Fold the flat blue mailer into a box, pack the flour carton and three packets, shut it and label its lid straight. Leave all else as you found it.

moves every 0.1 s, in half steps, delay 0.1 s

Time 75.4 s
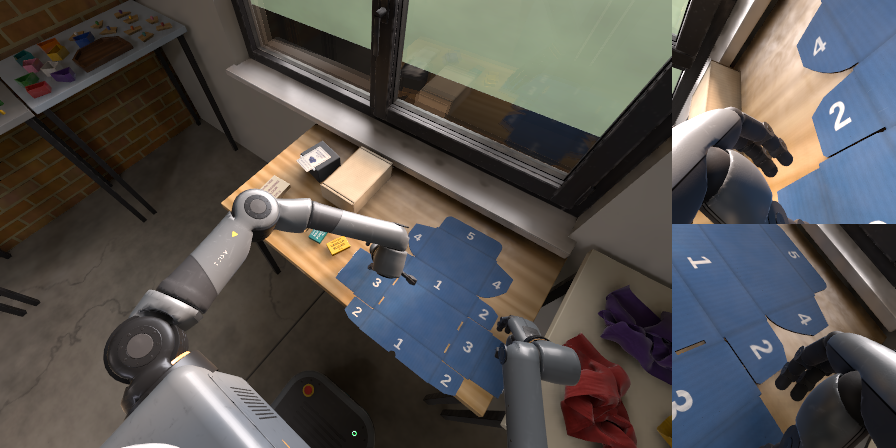C559 R595725286496599486529514594054t517511624i527582625m506582625r484582621e555672187 L512724351463593506467493406054t517489624i527418625m506418625r484418621e446631332

hold
hold
E507501
L500500500 E529502
E561504
E595506
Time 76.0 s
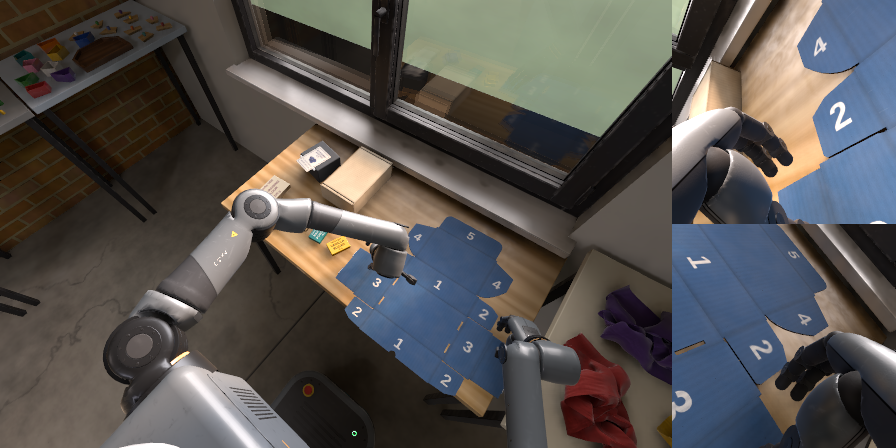C559 R595725286496599486529514595054t517511624i527582625m506582625r484582621e555672187 L512724351463593506467493406054t517489624i527418625m506418625r484418621e446631332

E621508
E636509
E636509
E622509
E595507
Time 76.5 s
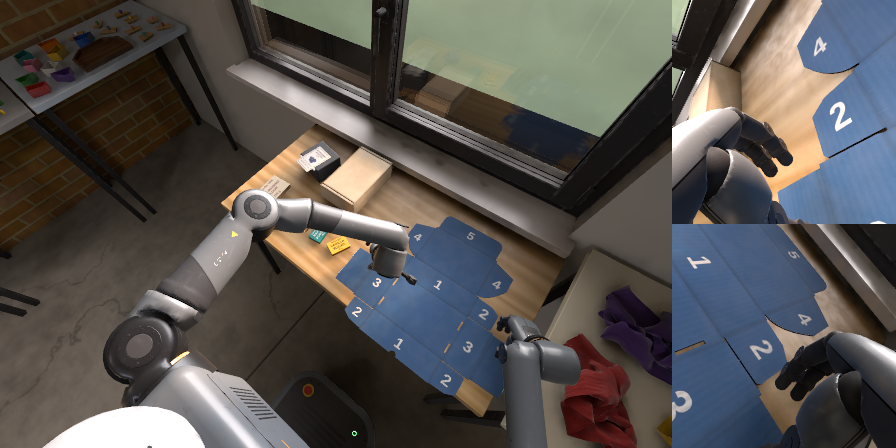C559 R595725286496599486529514595054t517511624i527582625m506582625r484582621e555672187 L512724351463593506467493406054t517489624i527418625m506418625r484418621e446631332

E559504
hold
hold
hold
hold
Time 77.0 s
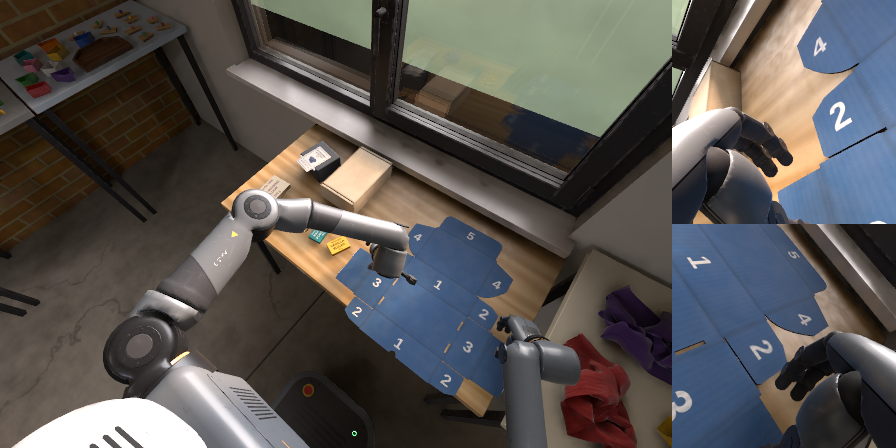C559 R595725286496599486529514595054t517511624i527582625m506582625r484582621e555672187 L512724351463593506467493406054t517489624i527418625m506418625r484418621e446631332

hold
hold
R504520507 L501520502
R508540511500498500500 L502540504500498500500
R507542508 L502542504
R501530502 L500530500
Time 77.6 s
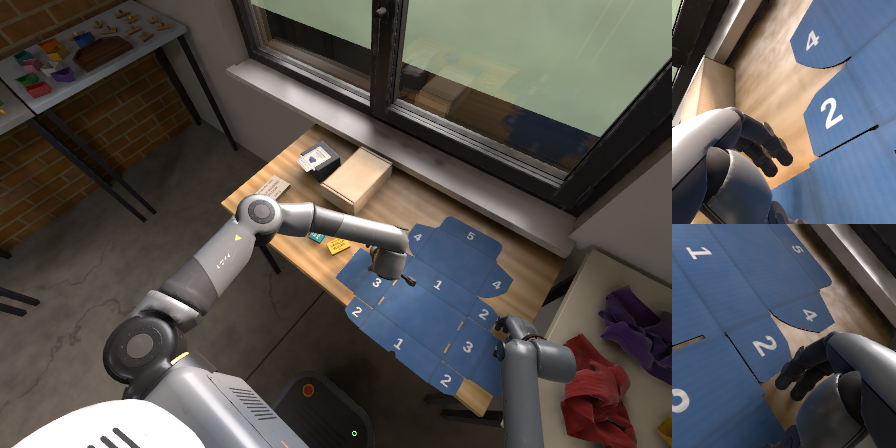C559 R596730288496599487528514595053t517511624i527580624m506581624r484582621e555673189 L512730351463593506468493406054t517489624i527418625m506418625r484418621e447633331

R484526484 L485516485
R469526469i500505501m500503501 L470516471
R456526460 L458516464
R445526457493498504500 L447514461
R436526457i500496501 L440514460i499508501
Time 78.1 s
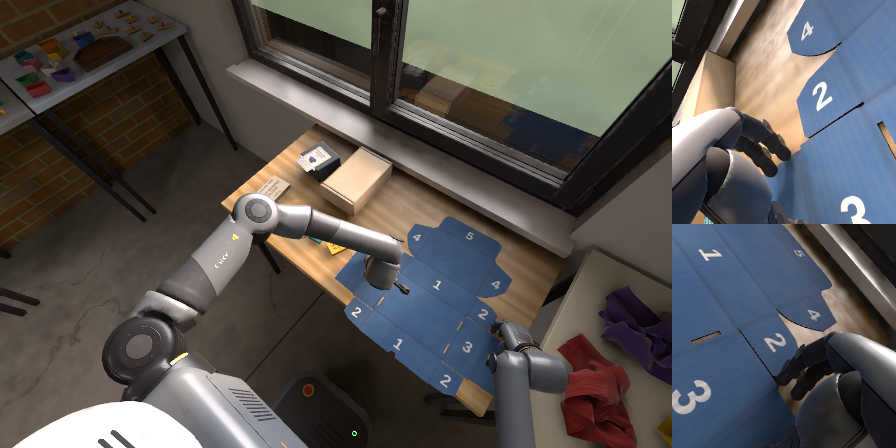C559 R591730283497599490529510595057t517511624i527588625m506583625r484582621e553674183 L507731346464593508468496405057t517489624i527412624m506418625r484418621e445633332

R433526461i499493501 L438514465i499509501
R434526470i499491501 L436514471494498506500i499511501
R432526480i499490500 L438514479i499511500
R431526490i499490500 L440514489i499510500
R433526498i499491499m500499500 L443514499i499509500
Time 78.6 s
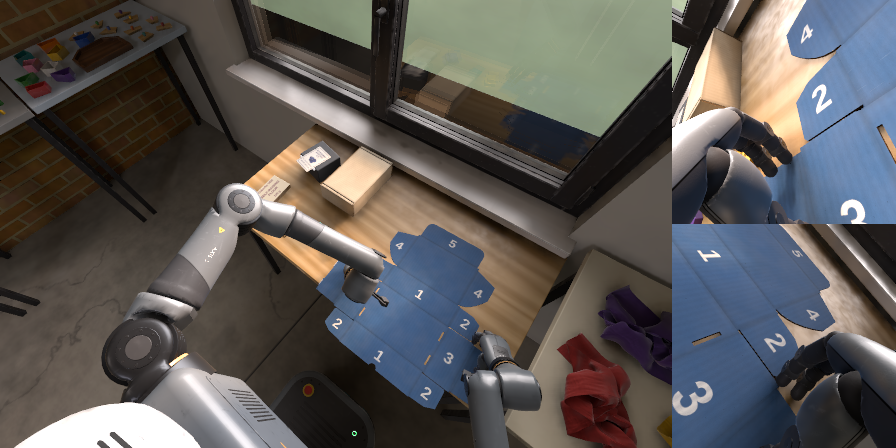C559 R576730277498600491530509595056t517511624i527584625m506583625r484582621e547676172 L492731339465593508468496405054t517489624i527417625m506418625r484418621e436630336

R439526506i499494500 L448514505
R446526513491496505500m500500501 L454514511
R452524517i500501501 L461514517i500501500
R458524516i501506501m500503502 L468514517i500499500
R472524511i501509501m500505502 L477514512i500496500
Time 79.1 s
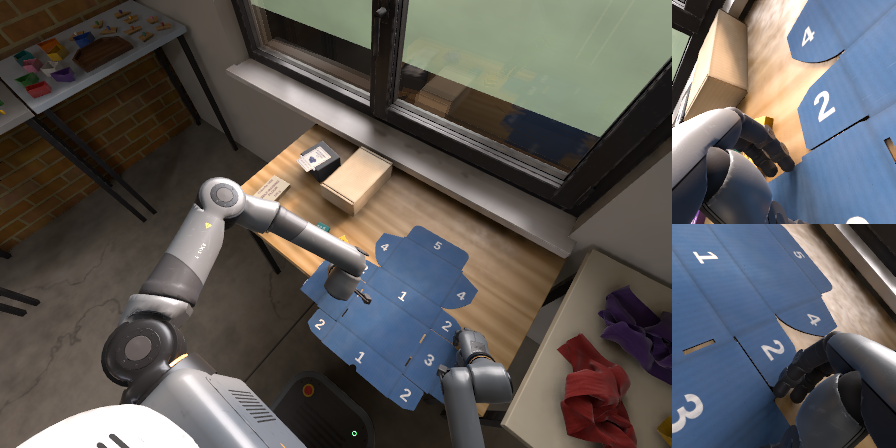C559 R565731280498599490529510595047t517511624i526572624m506578623r484582621e544680173 L482731341464593507468495405050t517489624i526426624m506418625r484418621e428627338

R484524504i501511501m500506502 Li501493501
Ri501513501m500507502 Li501492501
R491524500i501515502m500508503 Li501490501
R493524499i501516501m500508503 Li501490501
Ri502517501m500509503 Li501489501
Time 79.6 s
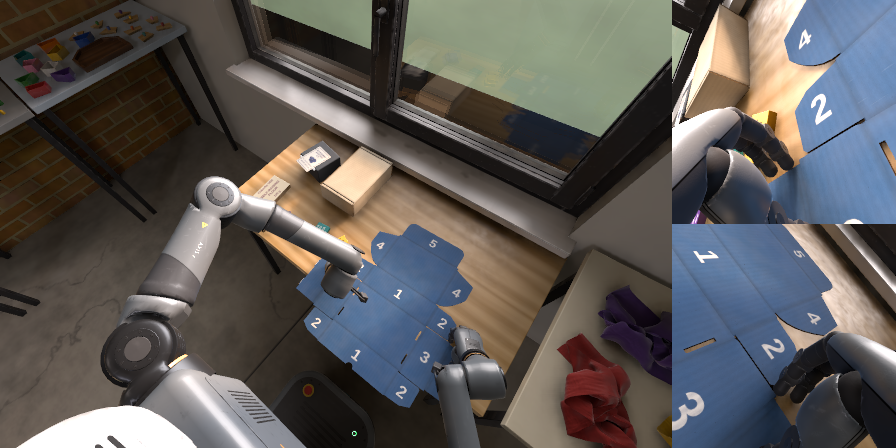C559 R563731281498599490529510595049t517511624i526574624m506579624r484582621e543681174 L480731342464593507468495405051t517489624i526424624m506418625r484418621e426626339

Ri502517500m500509502 Li501489501
Ri501515500m500509502 Li501488501
R496518500t500499500i502516500m500511502r500501500 L497506506t500502500i501485501m500498500r500499500
R497482504495500503500t500493500i502522499m500517501r499506500 L497472504498500501500t500507500i502478500m500493500r499493500
R498446508500496500500i502521498m500518501r499507500 L498434501500500500500t500511500i502476498m500489500r499489500
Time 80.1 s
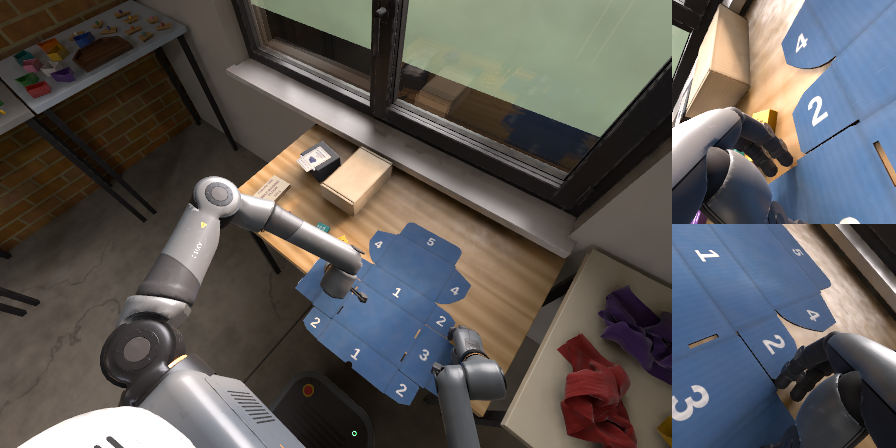C559 R562730281497599489528511595058t517511624i527587625m506583625r484583621e543680174 L479730342463593507468494405057t517490624i527414625m506417625r484417621e426626339

R484444516505478497500i501508498m500509499 L488408491t500509500i501493499r499491500
R460470515506458499500i499493501m500496499 L472404477500500500500i500504500
R449492516506448499500i499488502m500492499 L464408472i499508501
R448500521507446501500i499490501 L462414473
R447504524505446502500 L461418473i500502500
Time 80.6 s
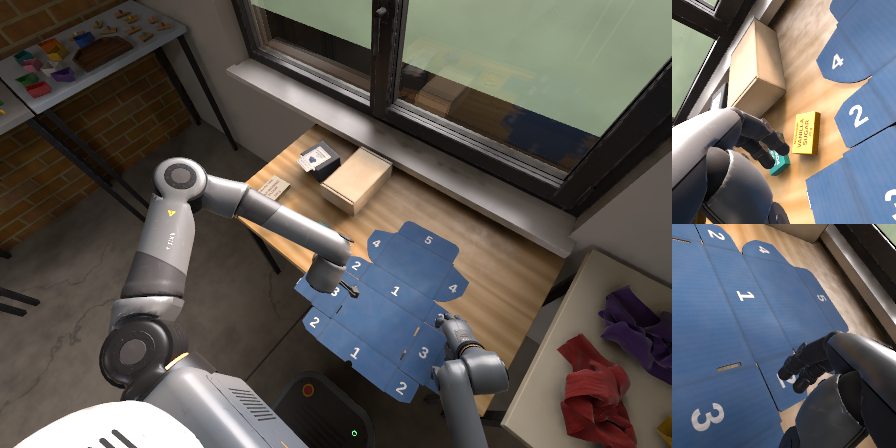C559 R554722285502600493497507600071t517504624i528592625m506591625r484589621e548676175 L474706338465593507468495405077t517500624i528406625m506407625r483407621e415612339

R445502525507446501500i500498500m500499500 L462422475i500501500
R444502523507446501500 L475450484
R444502523507446501500 L490484494
R446504527507446501500 L498502501
R446506527507448501500
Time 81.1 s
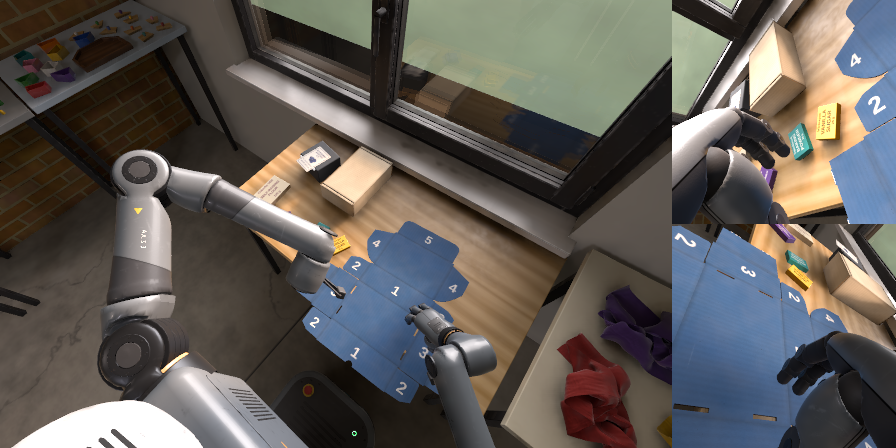C559 R539722292503600500448501585069t517504624i527589625m506590625r484589621e553674182 L467693333464593507468495405076t517500624i528407625m506407625r483407621e404603336

R452516521507454501500
R459524517504462500500
R475518509503478501500
hold
R502502499500498500500
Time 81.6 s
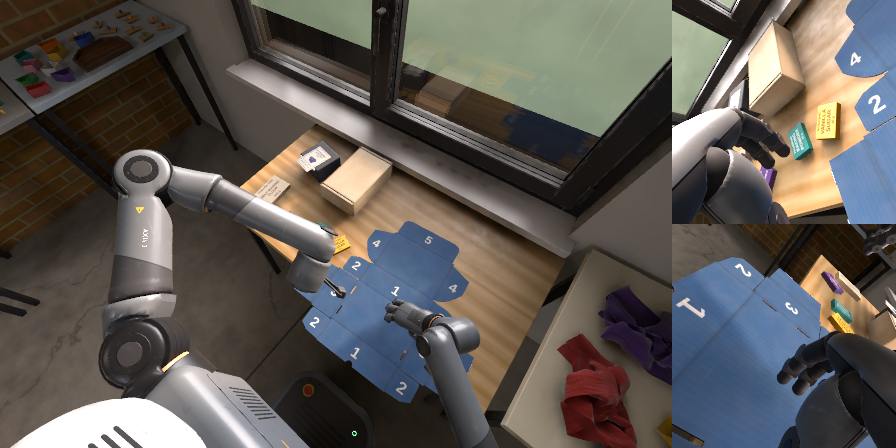C559 R529726297502600505423498564069t517504624i527589625m506590625r484589621e554674192 L467693334464593507468495405076t517500624i528407625m506407625r483407621e404603336

hold
hold
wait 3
R499500498 L499500498
hold
hold
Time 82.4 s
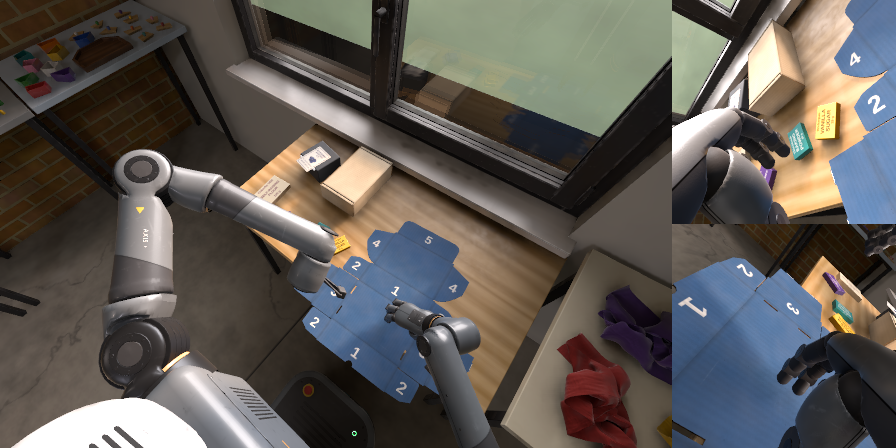C559 R529726297502600505422498563069t517504624i527589625m506590625r484589621e554674192 L467693333464593507468495405076t517500624i528407625m506407625r483407621e404603336

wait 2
L500504496497498499500
L501512486494498497500
L504522473490496494500
L505530463484492491500e503524505
L508536452478490489500e499532507
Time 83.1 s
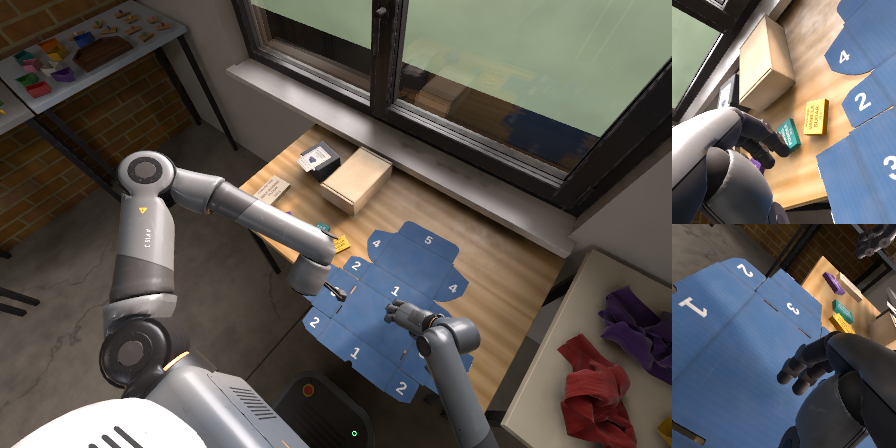C559 R529726297502600505422498563069t517504624i527589625m506590625r484589621e554674192 L468697329467594501470490405076t517500624i528407625m506407625r483407621e405605337

L508542439475488487500e499536507
L508546427469484485500e501540506
L509546416465478485500e499546507
L511544403460474485500e501552506
L512542391456470485500e494558506
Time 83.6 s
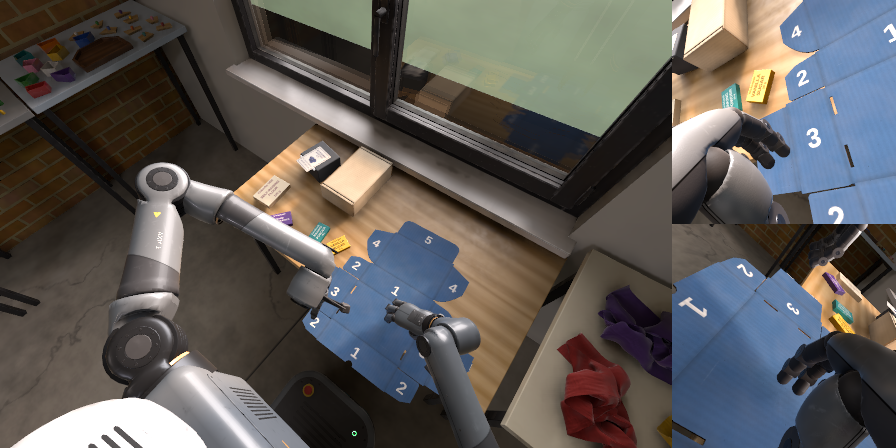C559 R529726297502600505422498563069t517504624i527589625m506590625r484589621e554674192 L471709309481594470482467407076t517500624i528407625m506407625r483407621e405615339

L512536384451464485500e491566500
L515526376445456487500e489568497
L517514372442450490500e485572494
L522500372440446494500e481576490
L525488375435442497500e474582482
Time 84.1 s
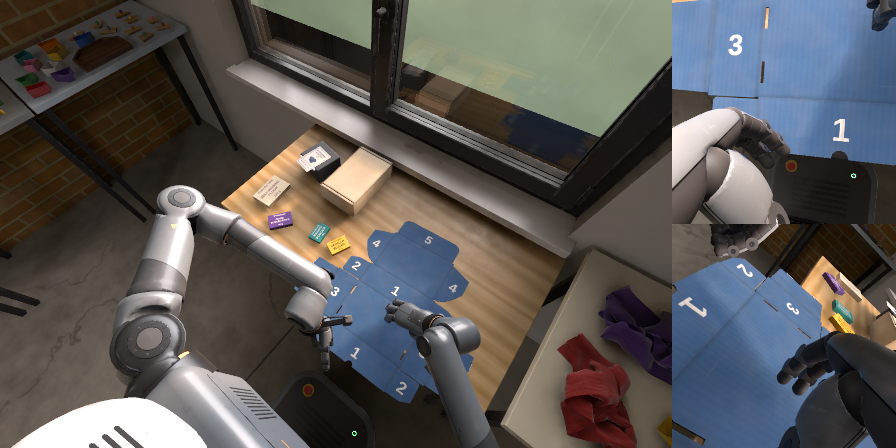C559 R529726297502600505422498563069t517504624i527589625m506590625r484589621e554674192 L476715275512569428509427432076t517500624i528407625m506407625r483407621e404633339

L529474382430436501500e468582474
L532462392429432507500e464584467
L536452408427430512500e460582460
L541446425424428519500e456580453
L545440444420428525500e453578443
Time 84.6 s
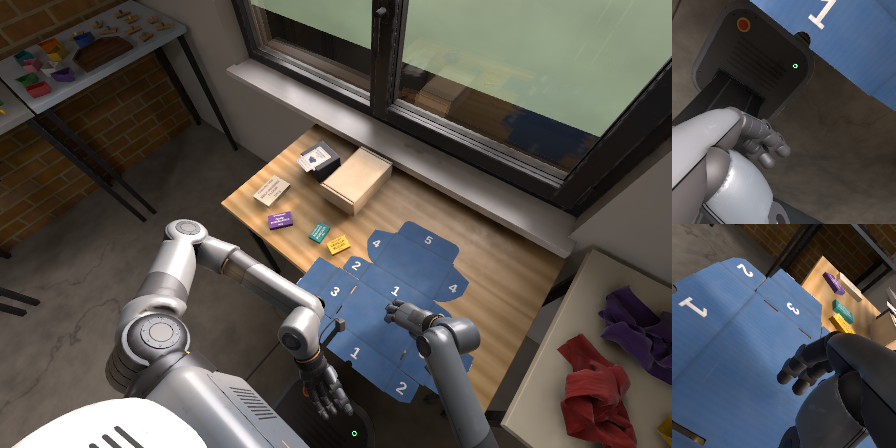C559 R529726297502600505422498563069t517504624i527589625m506590625r484589621e554674192 L487704246559519422536407504076t517500624i528407625m506407625r483407621e396655331

L545440466418428529500e450572436
L543444488417428531500e444566430
L542452507416428534500e443558424
L538462525414430535500e444550417
L531474540414434535500e442542413
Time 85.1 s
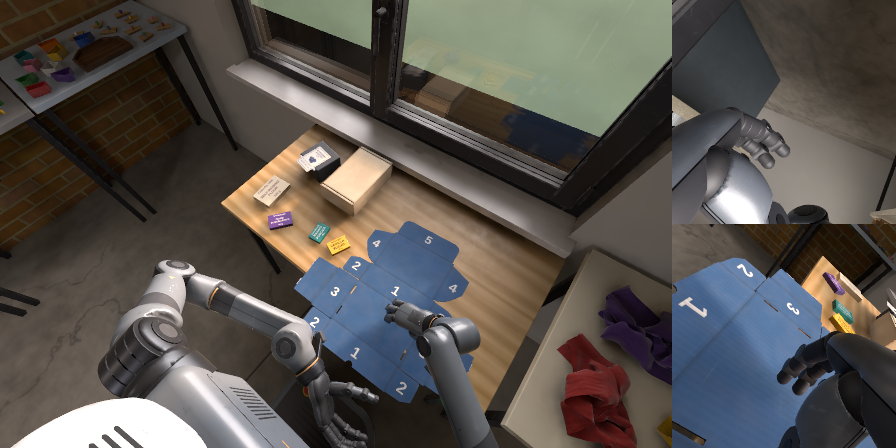C559 R529726297502600505422498563069t517504624i527589625m506590625r484589621e554674192 L500689243596499472525455586076t517500624i528407625m506407624r483407621e383673315

L523486551414436535500e444536410
L515498560416438534500e446526409
L506510565418440533500e448518408
L496522568421442531500e452510408
L486532567424444528500
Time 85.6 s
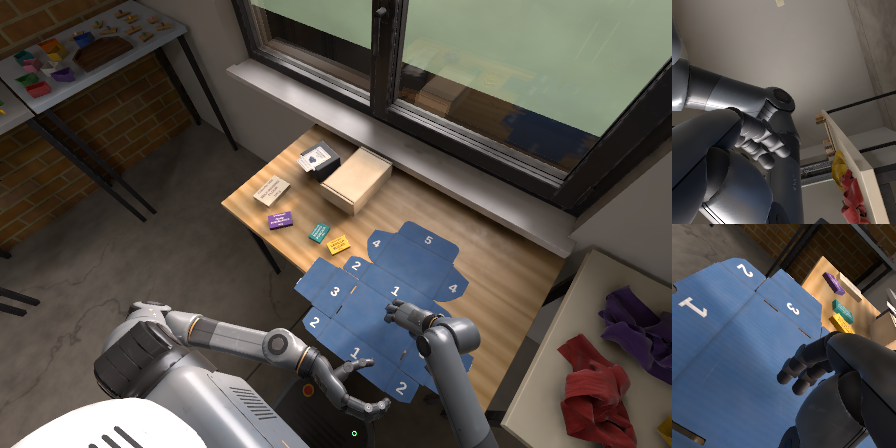C559 R529726297502600505422498563069t517504624i527589625m506590625r484589621e554674192 L504689260594530519472530591076t517500624i528407625m506407624r483407621e369681292

L477538563429446525500
L470542555435450524500
L468542549440454519500
L464544542445456516500
L462542534451460515500e478484439
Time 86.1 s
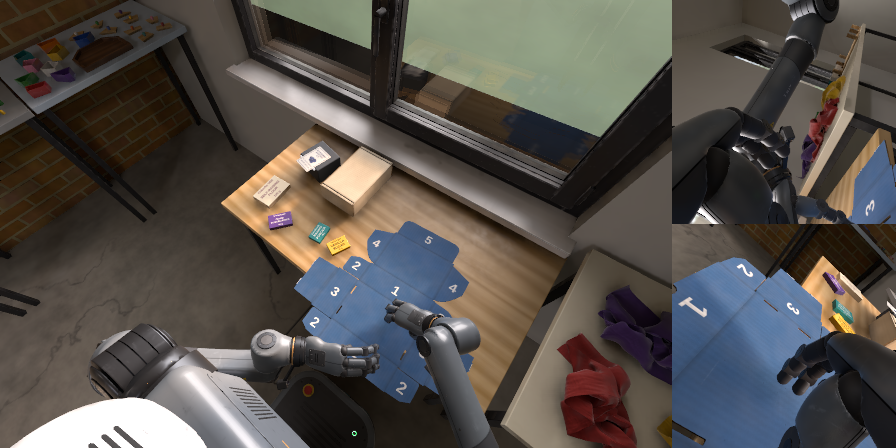C559 R529726297502600505422498563069t517504624i527589625m506590625r484589621e554674192 L496701276572564528431562536076t517500624i528407625m506407624r483407621e359680270

L462538530458464514500e481482456
L466534525464470513500
L470528516471474509500
L474524512479480507500
L481518508484484504500
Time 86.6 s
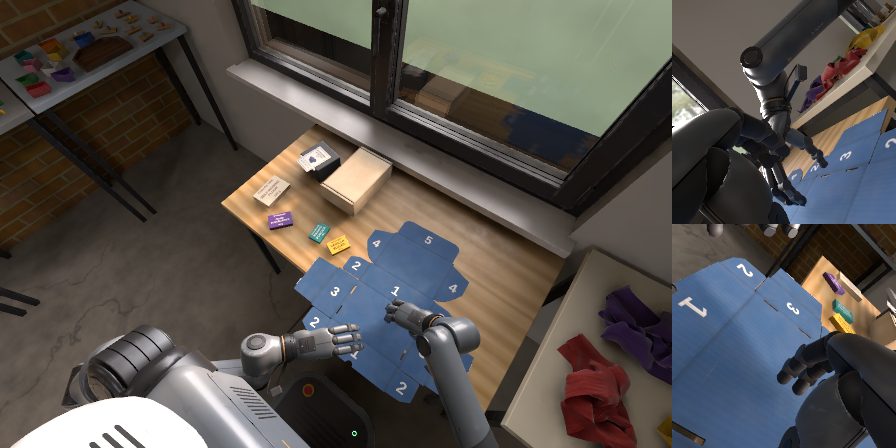C559 R529726297502600505422498563069t517504624i527589625m506590625r484589621e554674192 L486711282557580521420559492076t517500624i528407625m506407624r483407621e354676258

L489510506490490503500
L495504503
hold
L500500500500500500500
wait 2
R496514502 L500530491
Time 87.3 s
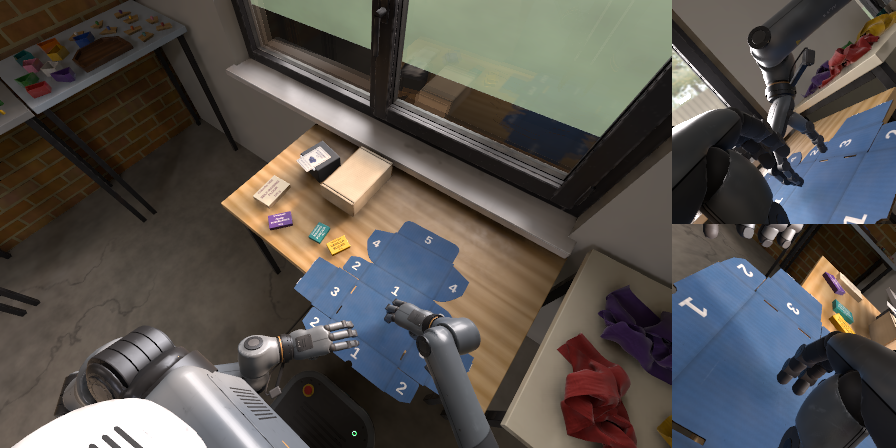C559 R529726297502600505422498563069t517504624i527589625m506590625r484589621e554674192 L484713283554582519419557484076t517500624i528407625m506407624r483407621e354674254

R491532505500496500500 L500572479
R493534504 L501598481
R498526501 L503602489
R501530497 L508580502
R501538497 L512544514
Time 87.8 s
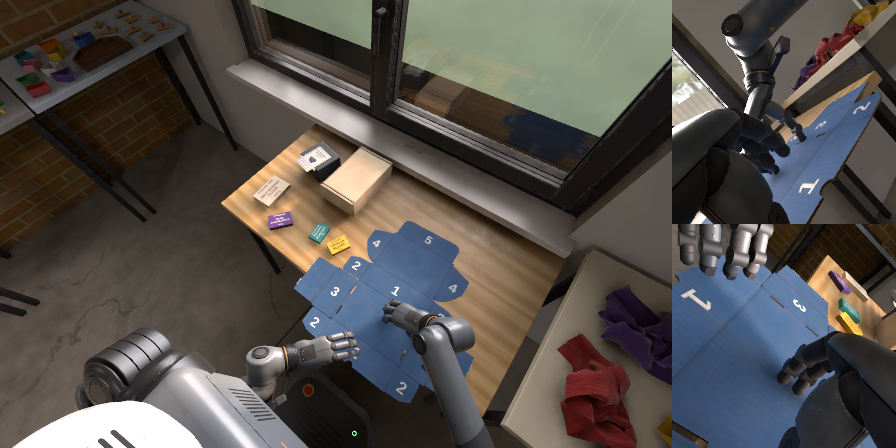C559 R527730298503600505421499562070t517502623i527589625m506590625r484589621e553676194 L484732279554582519419557484076t517500624i528407625m506407624r483407621e364678234

R503538496t500503501 L518516524
Rt500505501 L523504531i500502500m500501500r500501500
R506538494t500506501i500501500 L521480527498498505500t500499500r500503500
L511450517497496511500t500492501i500505501m500503500r501506500
Rt500507501i500501500 L508436514494494515500t499500500i500504500m500503500r500502500
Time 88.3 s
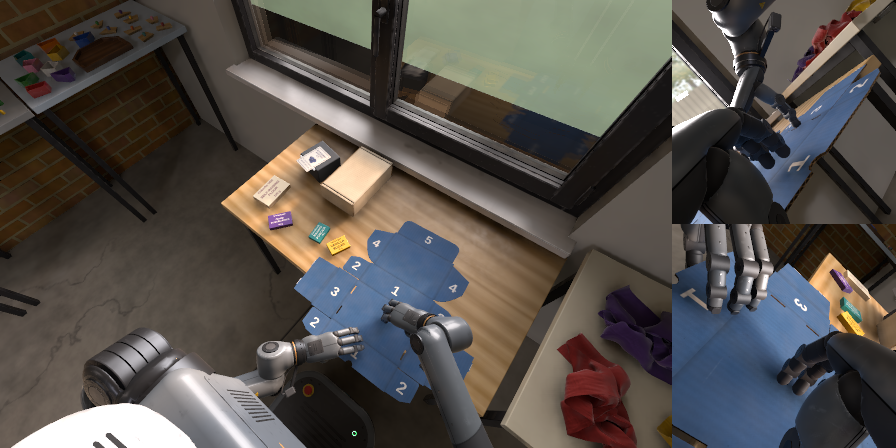C559 R527731298504600505421500562072t517501623i527588625m506590625r484589621e553676195 L488736284553583519419556483075t517500624i528408625m506407625r483408621e367683241

L513438520492492515500t499498500i500501500m500501500r500505500e470492655
Rt500508501 L520446532489490517500t499489500i500505500m500502500r500503500e500494650
L525454539486490521500t500477500i499509500m500505500e522498638
R504540495i500501501m500499500 L528466544485490519500t500473500i499512500m500506500e538504607
Rt500509501 L533476548488490516500t500471497i499513499m500507499
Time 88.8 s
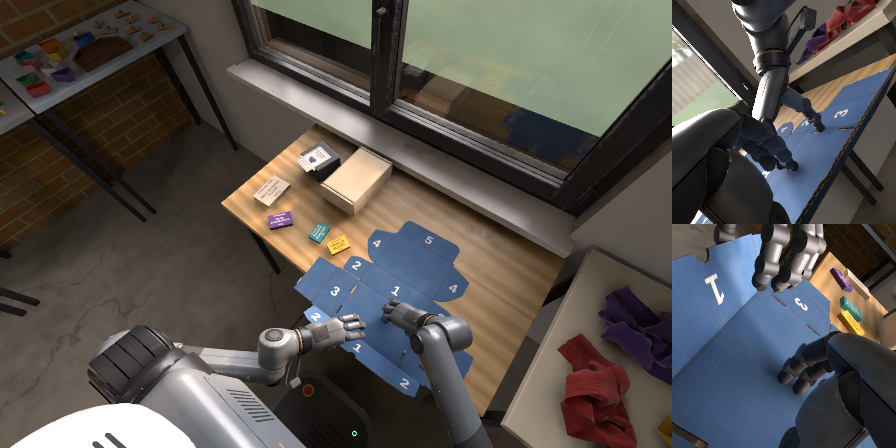C559 R527731298504600505422500562071t517502623i527589624m506590625r484589621e553676195 L490721290539591516414542472064t518494624i527416625m506411625r484414621e362682277

L537486551493488508500t500479498i500507500m500504500
R504540495t500506500i500499500 L540494553497486504500t499506499i501494500r500504500
Rt500507501i500497500m500499500 L537506551500488500500t498514499
Rt500511501i500494500m500497500 L533516548501490497500t497516499
Rt500510501i500495500m500498500 L528526544503492496500t497509499i500498500
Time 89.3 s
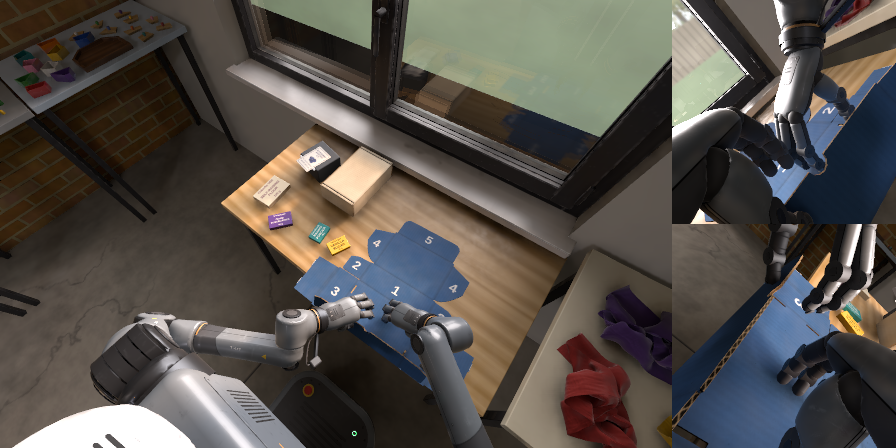C559 R527731298504600505422500562071t517502623i527589625m506589625r484589621e553676195 L498718302531594515415535460050t519486624i527420625m506418624r484417621e373686287

Rt500509500i500496500 L523532538503494494500t497504500
Rt500508500i500497500 L516526525503496494500t497500500
Rt500507500m500501500 Lt497498500
Ri500498501 Lt496495500
Rt500506501 Lt497497500i500501500m500501500r500501500
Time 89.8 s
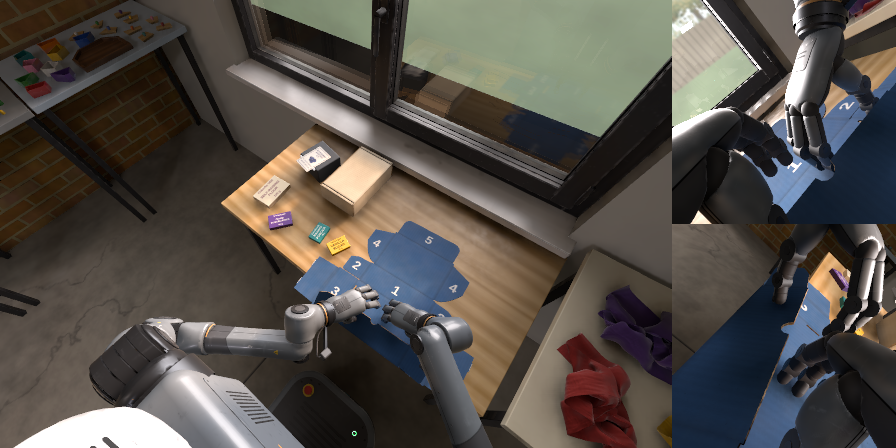C559 R527731298504600505422500562070t517502623i527589624m506587625r484589621e553676195 L502721307534592518419538456061t518496623i527418625m506418624r484418621e377689286

Rt500505501i500499500m500501500 L489506497499504503500t498496501m500501500
Rm500501500 L462488475498510508500t499491501i500503500m500501500e457470512
L438482465498516505500t499494501i500502500e430450509
Rt500505501 L421492472500516500500t500497500i500499500m500499500r500499500e412434493
L413508486503514496500t499501500i500496500m500498500r500498500e405424472
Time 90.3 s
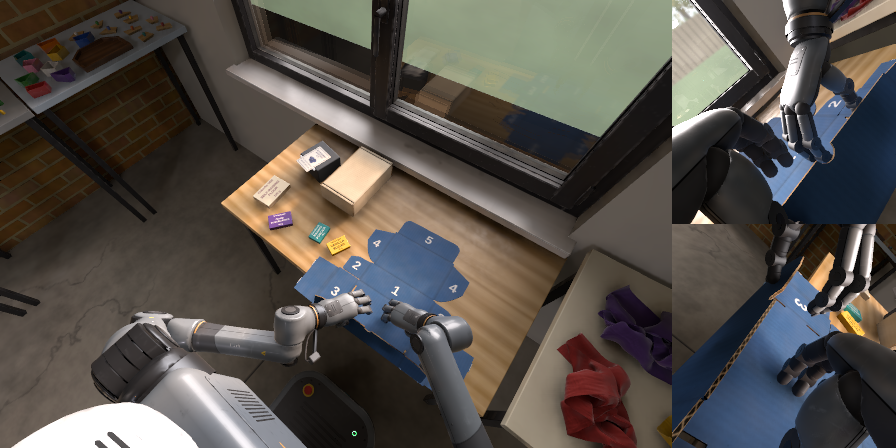C559 R527731298504600505422500562071t517501623i527588624m506588625r484589621e553676195 L494718303531594514415534461053t517490624i527420625m506419625r484419621e369683287

Rm500501500 L413516499506514494500m500497500r500497500e410422451
Rt500504500 L438514504504510495500m500498500r500498500e440446457
L476508502i500499500e475476479
L500504504
hold
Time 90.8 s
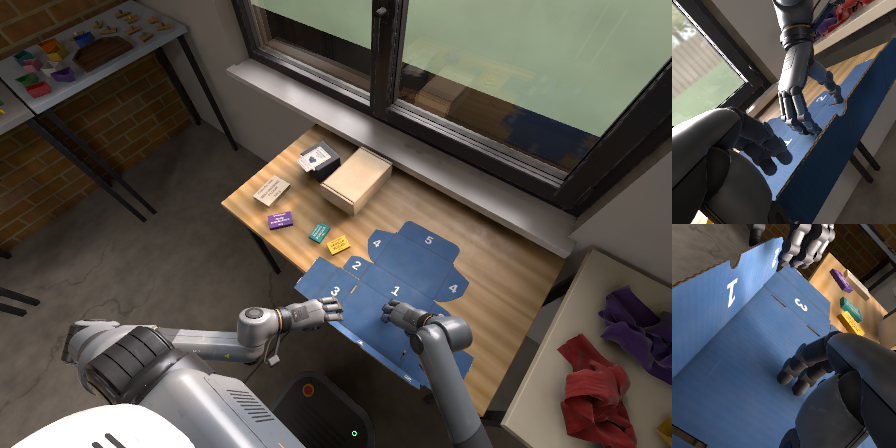C559 R527731298504600505422500562071t517501623i527589624m506588624r484589621e553676195 L475720300536592514413539471057t516490624i527417625m506416624r484416621e351668279

L505504504
hold
hold
L507504505
L508506507
hold
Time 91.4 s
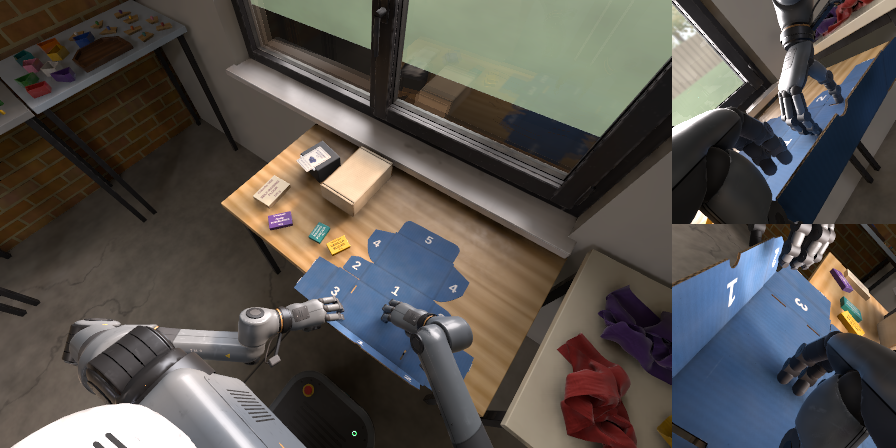C559 R527731298504600505421500562071t517501623i527589624m506589624r484589621e553676195 L476720301536592514413538471058t516491624i527416625m506416624r484416621e351668280

hold
L488508516498514501500i500501500m500501500r500501500
L474514528498526501500r500503500
L467516536496530502500t501494500i500504500m500502500
L474512537496530502500t500499500i500502500m500502500
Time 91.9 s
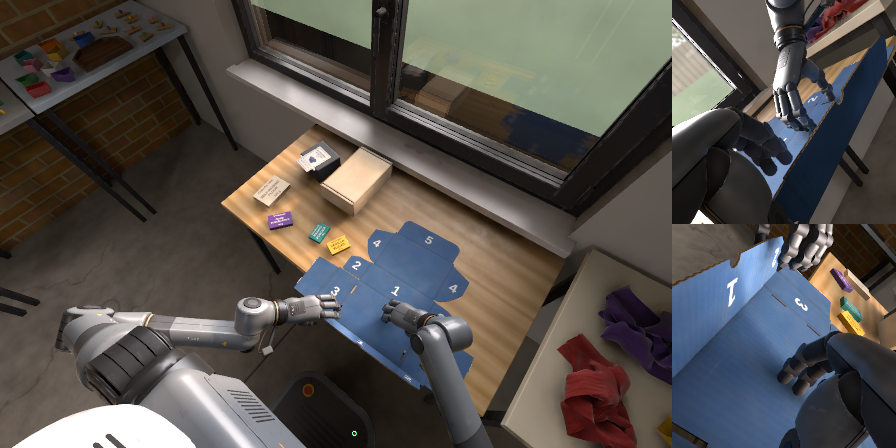C559 R527731298504600505421500562071t517501623i527589624m506589624r484589621e553676195 L472722304537592509409538481057t516490624i527417625m506417624r484418621e349662285

L508498548498530501500t500497500i500502500
L544484556498528501500t501489498i500507499m500505499
L560478547498528501500t500499500i500500499m500501500
L563482527498526501500t500501500i500498500
L565486510500520500500t499504500
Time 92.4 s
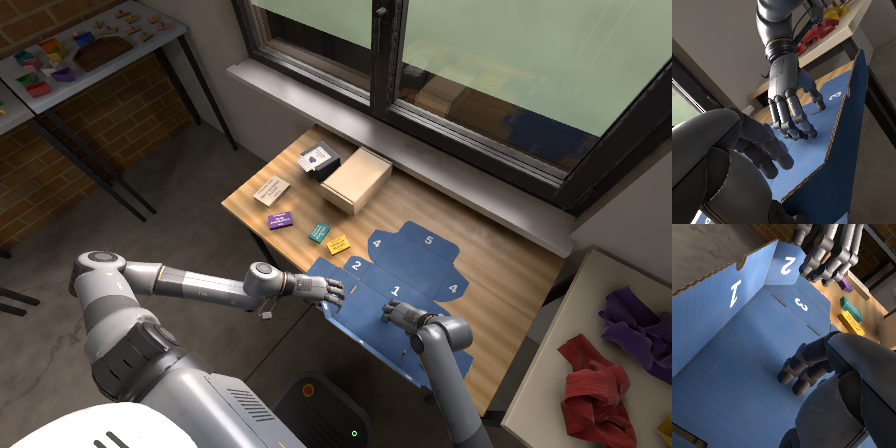C559 R527731298504600505421500562071t517501623i527589624m506589624r484589621e553676195 L478719314537593498407537506048t517485624i526422624m506420624r484419621e357648310

L567492498500512500500
L563498482500506500500
L557504471
L545508462t500497500
L533510460
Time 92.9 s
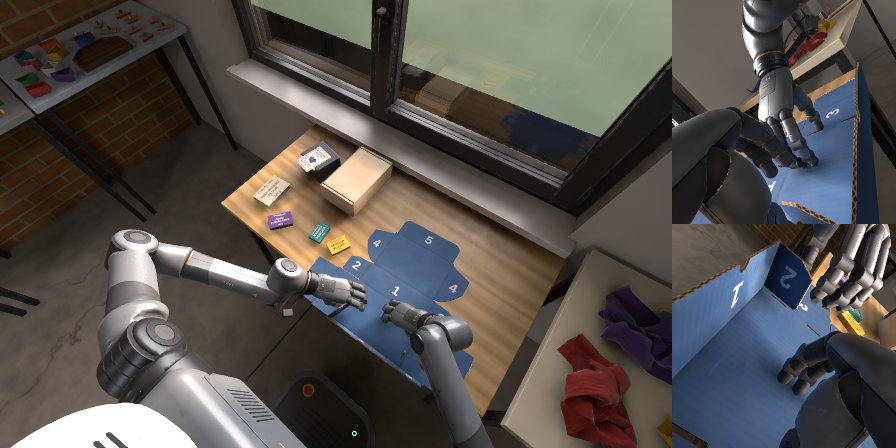C559 R527731298504600505421500562071t517501623i527589624m506589624r484589621e553676195 L493718309537593495408538513054t516490623i527419625m506419624r484419621e372648323

L519512460t501497500
L510510463
L505508479t501498500
R504534495i500500501 L504504498
R504512495t500503501m500501500r500501500 L498498526
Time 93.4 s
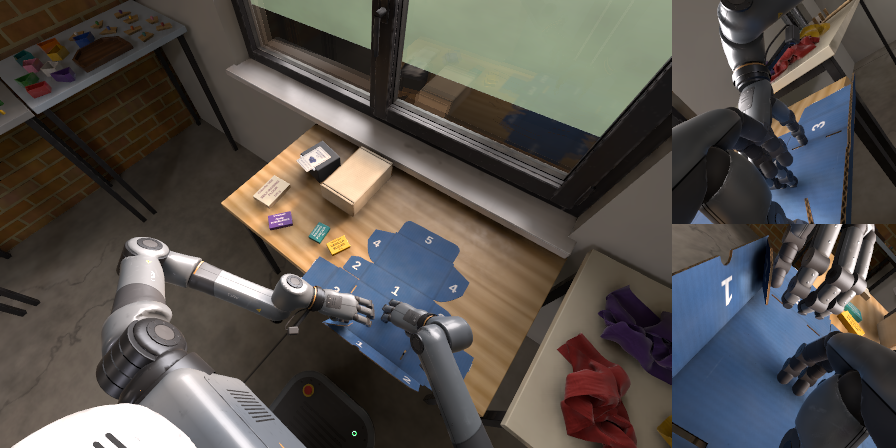C559 R527731298504600505421500562071t517501623i527589624m506589624r484589621e553676195 L496720300537593495408538513051t516487623i527419625m506419624r484419621e375655322

R503490496500502504500t500501500i500502500m500502500r500502500 L491490546t501499500
R495478496502516504500t500499500m500503500r500503500 L485484556
R488474495502534504500t500498500i500502500 L477482554t501500500
R484486491499546503500r500501500 L459484554t500501500
R484494491499550503500 L447488558499502498500t500502500i500499500m500499500r500499500
